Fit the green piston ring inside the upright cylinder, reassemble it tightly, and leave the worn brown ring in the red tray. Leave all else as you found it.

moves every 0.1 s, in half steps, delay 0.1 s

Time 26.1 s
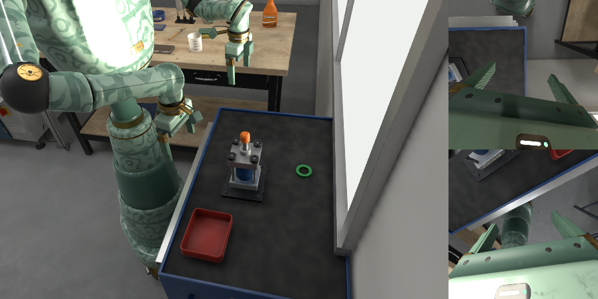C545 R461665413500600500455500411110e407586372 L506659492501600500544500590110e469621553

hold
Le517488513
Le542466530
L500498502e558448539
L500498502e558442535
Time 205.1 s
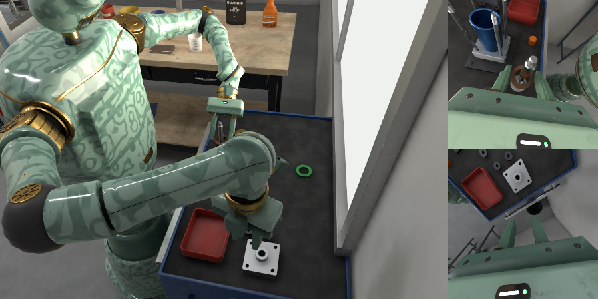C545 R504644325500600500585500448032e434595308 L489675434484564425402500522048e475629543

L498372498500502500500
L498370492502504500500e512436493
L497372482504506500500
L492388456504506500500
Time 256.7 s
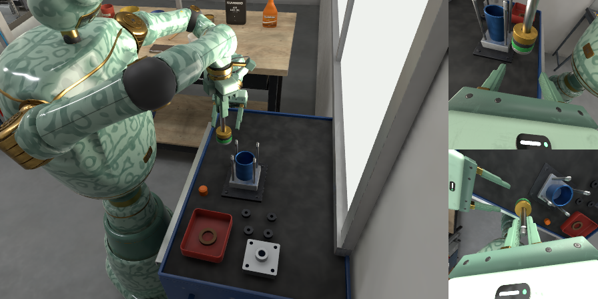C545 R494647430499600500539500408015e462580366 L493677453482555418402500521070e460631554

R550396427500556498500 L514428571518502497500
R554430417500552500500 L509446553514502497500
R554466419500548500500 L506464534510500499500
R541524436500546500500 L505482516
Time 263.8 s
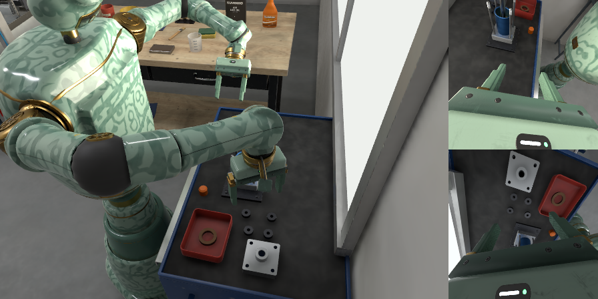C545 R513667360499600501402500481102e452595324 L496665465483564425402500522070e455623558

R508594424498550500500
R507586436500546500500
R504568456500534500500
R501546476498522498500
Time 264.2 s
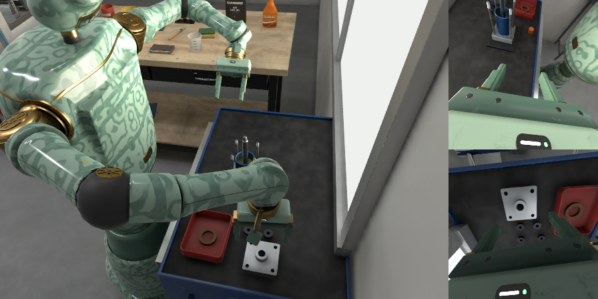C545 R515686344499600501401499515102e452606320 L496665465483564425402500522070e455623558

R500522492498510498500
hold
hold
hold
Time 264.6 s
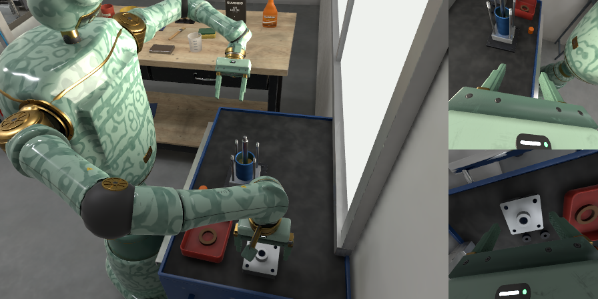C545 R515690343500600500402500522102e452608320 L496665465483564425402500522070e455623558

R500508502
R498520502
R498532500
R498536500
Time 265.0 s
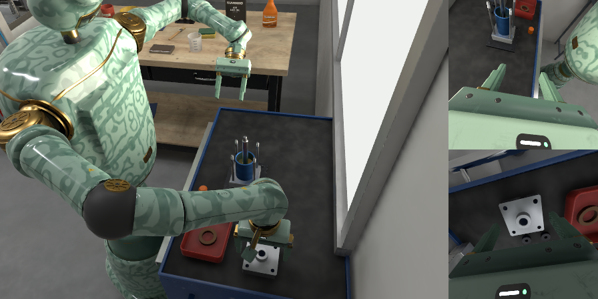C545 R515694343500600500402500522102e452610321 L496665465483564425402500522070e455623558

R500530500
R500522502
hold
R498502500
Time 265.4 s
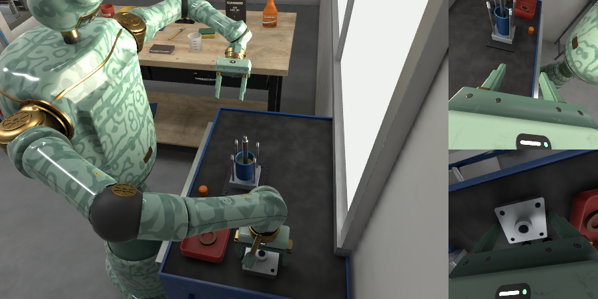C545 R515699343500600500402500522102e453613321 L496665465483564425402500522070e455623558

hold
R498500500500500500471
R500500500
hold
hold
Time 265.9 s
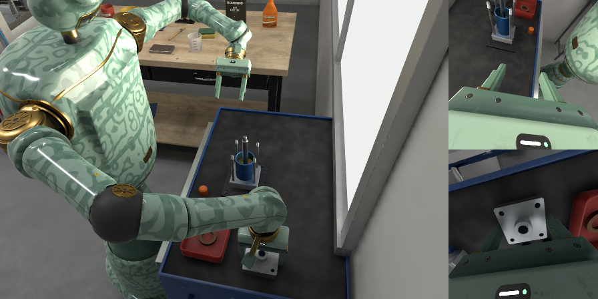C545 R515699343500600500402500522083e453613321 L496665465483564425402500522070e455623558

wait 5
R500500500
hold
hold
R500478500500492500500
R500454502502480500500
R499416510502464500500e494444500
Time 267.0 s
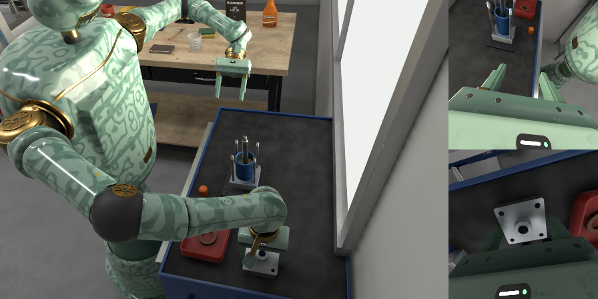C545 R515697343500600500402500518083e453611321 L496665465483564425402500522070e455623558

R495388524500448500500e490426505
R494372546500438500500e489422509
R491378566500434500500
R489392588500432500500
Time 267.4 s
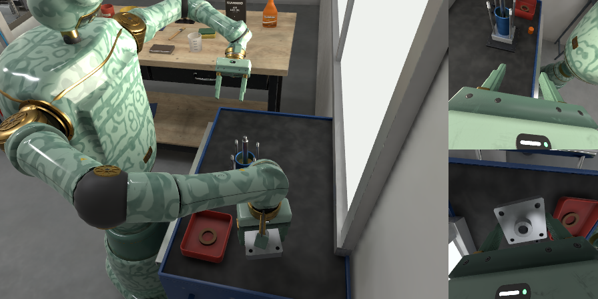C545 R514675349500600500402500480083e451596322 L496665465483564425402500522070e455623558

R489408604500432500500
R486426619500432500500
R483440627500432500500
R483452631500432500500
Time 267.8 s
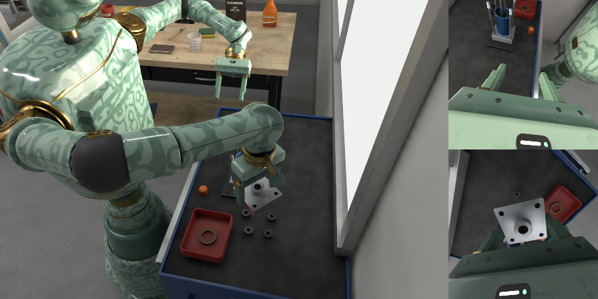C545 R512658371500600500423500436083e454587333 L496665465483564425403500522070e455623558

R483458631500432500500
R483466627500436500500
R484474617502442500500
R487488587502456500500
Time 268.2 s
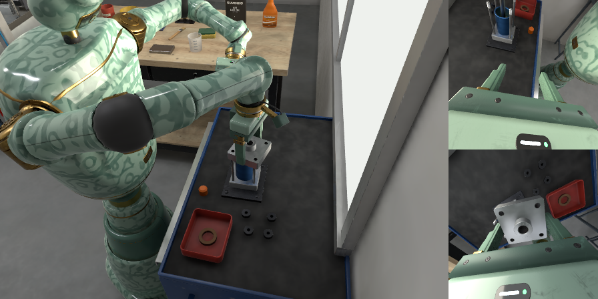C545 R509650398500600499461499408083e460583349 L496665465483564425403500522070e455623558

R491498556502472500500
R497502524500488500500
R498500506500496500500
hold
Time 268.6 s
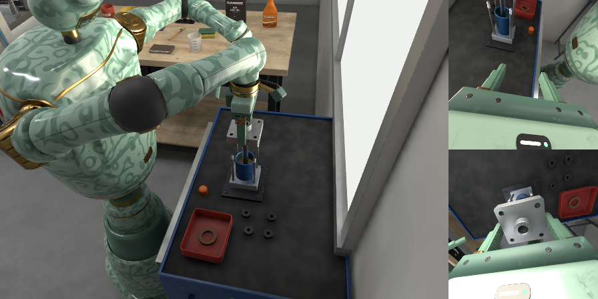C545 R507650409500600500479500402083e462583354 L496665465483564425403500522070e455623558

hold
hold
R500496500
R500498500
R498502500
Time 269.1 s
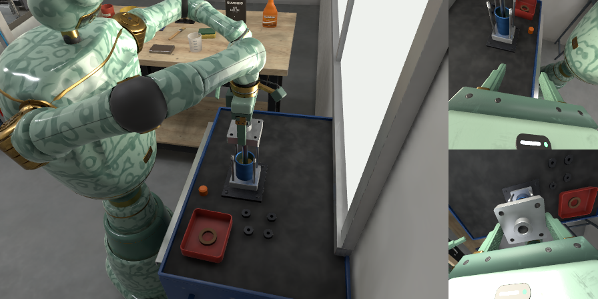C545 R508650409500600500479500402083e462583354 L496665465483564425402500522070e455623558

R498508500
R498508500
R498508500
R500508500
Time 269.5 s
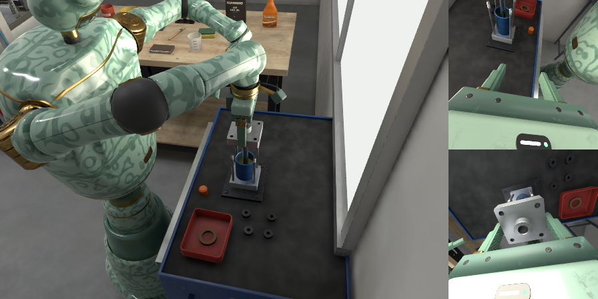C545 R507652409500600500478500402083e462585354 L496665465483564425402500522070e455623558

R500508500
R498508500
R498508500
R498508498
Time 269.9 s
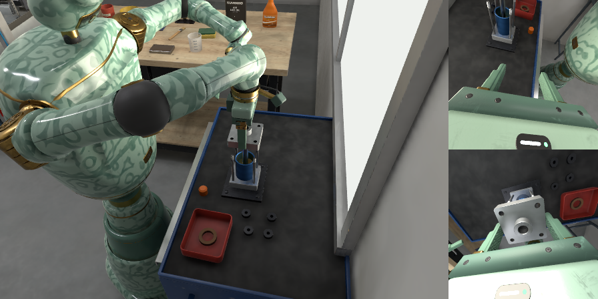C545 R507655409500600500478500402083e463586354 L496665465483564425402500522070e455623558

R498508500
R498508500
R500508500
R500508500
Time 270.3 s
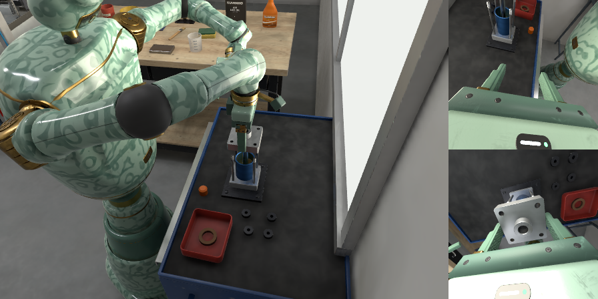C545 R507657409500600500478500402083e463587354 L496665465483564425402500522070e455623558

R498508500
R498510500
R498510500
R498508500
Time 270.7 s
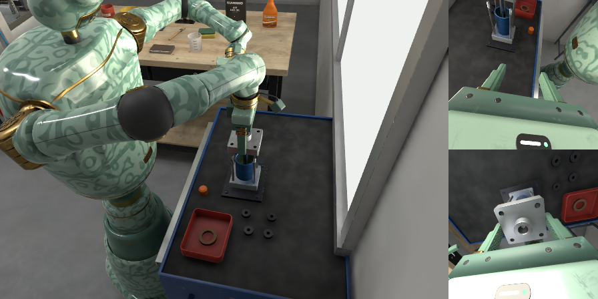C545 R508660409500600500478500402083e464589353 L496665465483564425402500522070e455623558

R498506500
R498508500
R498508500
R498508500
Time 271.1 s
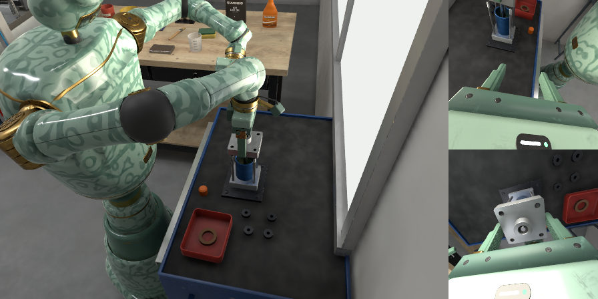C545 R507662409500600500478500402083e464590353 L496665465483564425402500522070e455623558

R500508500
R500508500
R498508500
R498508500
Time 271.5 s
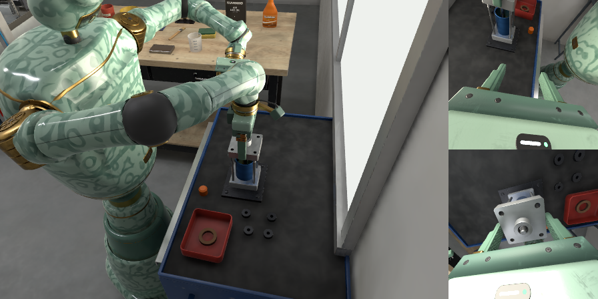C545 R507664409500600500478500402083e465591353 L496665465483564425402500522070e455623558

R500510500
R500508500
R500508500
R500510500
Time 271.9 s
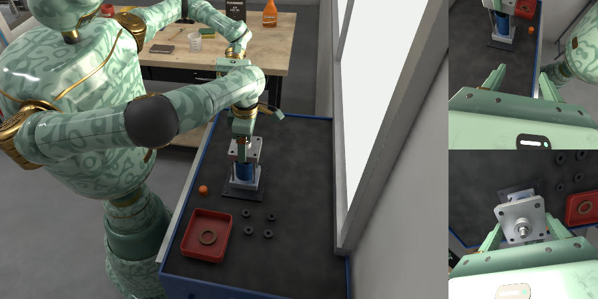C545 R507667409500600500478500402083e465593353 L496665465483564425402500522070e455623558

R500510500
R500510500
R500508500
R500508500
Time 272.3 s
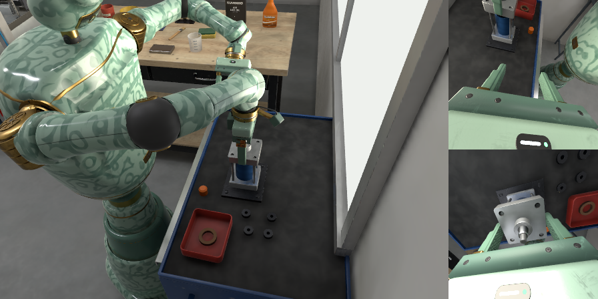C545 R507669409500600500478500402083e466594353 L496665465483564425402500522070e455623558

R500508500
R500508500
R500508500
R500510500
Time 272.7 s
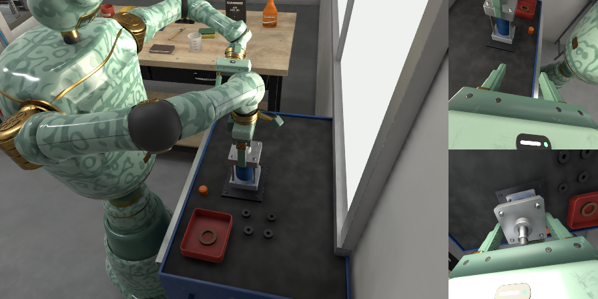C545 R507672408500600500478500402083e466595353 L496665465483564425402500522070e455623558

R500508500
hold
R500500500
hold
